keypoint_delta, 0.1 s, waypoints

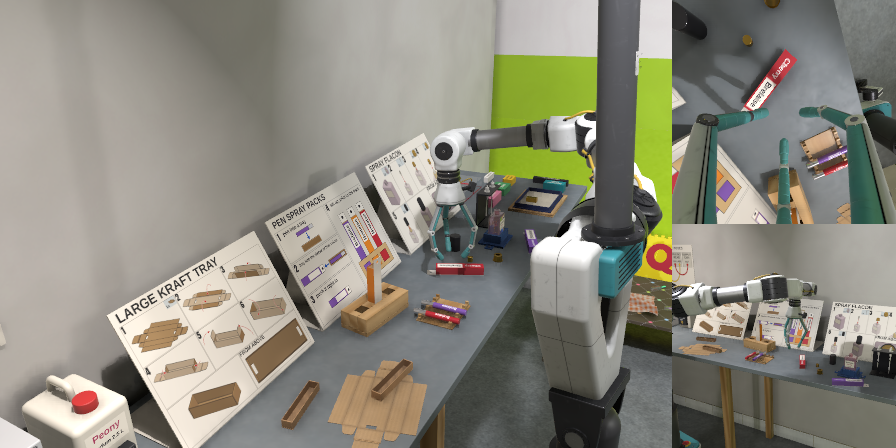R 276 733 1501, 4 100 -7, 3 -7 -100, 54, tips 0 -33 199, 29 16 200, -30 17 199. Base. Camera 1621, -2 39 92, 100 5 0

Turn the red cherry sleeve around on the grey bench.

R537539534503497518479506510t500501500i500500500m500500500 B500500500
